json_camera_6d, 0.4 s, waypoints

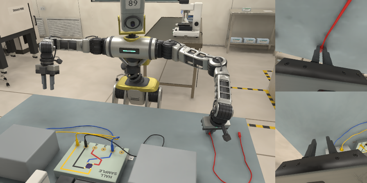R -475 -23 1189, -4 97 23, 97 9 -22, 33. L 343 191 1066, 0 53 85, -100 3 -2, 10. Base. Camera 684, -2 -89 -46
{"right": {"position": [-0.475, -0.023, 1.189], "rotation": [0.236, -0.211, 0.949, 0.971, 0.094, -0.220], "gripper": 0.033}, "left": {"position": [0.343, 0.191, 1.066], "rotation": [0.032, 0.847, -0.531, -0.999, 0.028, -0.016], "gripper": 0.010}, "base": [0.000, 0.000, 0.000]}

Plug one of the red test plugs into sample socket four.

{"right": {"position": [-0.475, -0.023, 1.189], "rotation": [0.236, -0.211, 0.949, 0.971, 0.094, -0.220], "gripper": 0.033}, "left": {"position": [0.342, 0.178, 1.059], "rotation": [0.032, 0.844, -0.536, -0.999, 0.028, -0.016], "gripper": 0.000}, "base": [0.000, 0.000, 0.000]}
